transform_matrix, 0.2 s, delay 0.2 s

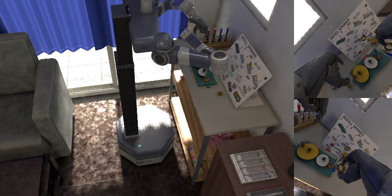R 369 -77 1017, 1 0 -100, 100 -1 1, 14, tips 15 28 124, 15 70 125, 6 45 63, -10 43 56, -22 41 51. L 413 100 1062, 0 0 -100, -97 26 0, 31, tips 15 -15 124, 15 -78 125, 6 -44 74, -10 -41 66, -21 -39 60. Base. Camera -170 -1250 2069, 10 65 -75, 99 -17 -2
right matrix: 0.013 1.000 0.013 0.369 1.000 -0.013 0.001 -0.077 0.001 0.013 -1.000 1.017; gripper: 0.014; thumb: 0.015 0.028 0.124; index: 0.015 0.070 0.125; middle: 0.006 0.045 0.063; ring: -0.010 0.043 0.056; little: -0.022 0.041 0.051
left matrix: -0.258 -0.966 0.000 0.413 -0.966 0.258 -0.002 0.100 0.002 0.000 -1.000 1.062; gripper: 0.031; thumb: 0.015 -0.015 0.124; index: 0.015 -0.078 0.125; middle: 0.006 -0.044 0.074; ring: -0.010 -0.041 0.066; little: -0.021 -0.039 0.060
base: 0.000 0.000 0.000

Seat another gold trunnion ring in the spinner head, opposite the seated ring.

right matrix: 0.022 1.000 0.012 0.369 1.000 -0.022 0.000 -0.078 0.001 0.012 -1.000 1.014; gripper: 0.000; thumb: 0.016 0.036 0.122; index: 0.016 0.062 0.123; ring: -0.010 0.044 0.055; little: -0.021 0.041 0.051
left middle: 0.006 -0.044 0.073
